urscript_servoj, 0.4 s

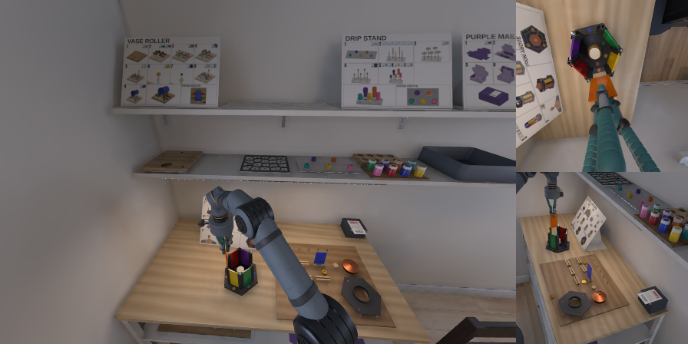R joints -14 -29 52 63 -22 77 70, 566 355 223, 1 0 -100, -76 -65 -1, 9. Torso joints 855. Base. Camera 31 174 918, 88 5 -47, 5 -100 0
servoj([-0.2372, -0.4989, 0.8999, 1.1027, -0.3815, 1.3376, 1.2254])
rq_move(237)
set_torso([0.855])
set_base([0.000, 0.000, 0.0000])

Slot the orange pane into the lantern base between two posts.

servoj([-0.2273, -0.5115, 0.9291, 1.1197, -0.3616, 1.2805, 1.2480])
rq_move(255)
